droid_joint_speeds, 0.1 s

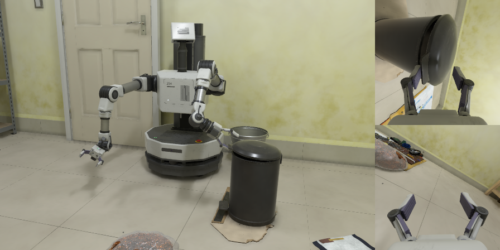R joints 92 14 85 159 -79 -28, 716 -330 262, 99 11 -8, 14 -85 50, 96. L joints 118 1 81 -64 -71 52, 595 437 408, -16 84 -52, -9 51 86, 70. Torso joints 99. Camera 2243 675 930, -93 -27 -25, -28 96 1

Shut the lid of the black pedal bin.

[0.00, 0.00, 0.00, 0.00, 0.00, 0.00, 0.00, -0.19, -0.10, -0.05, -0.05, 0.00, 0.13, 0.27, -0.001]
